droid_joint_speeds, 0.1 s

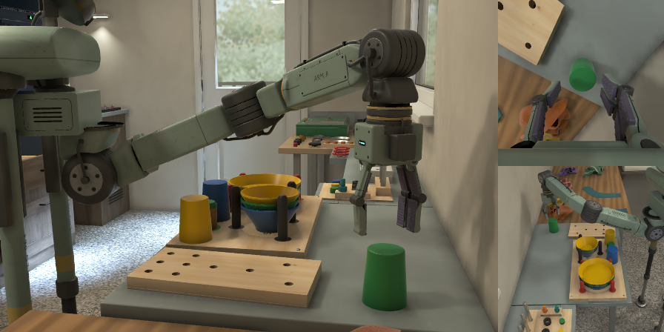R joints 5 112 88 56 -108 -104 12, 738 -359 128, -1 1 -100, 97 26 0, 70. Torso joints 523. Base. Camera 501 -1106 351, 5 98 -18, 100 -5 -1

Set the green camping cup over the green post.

[-0.01, -0.03, 0.00, 0.04, 0.02, 0.03, -0.02, 0.42, 0.000, 0.000, 0.000, 0.00]
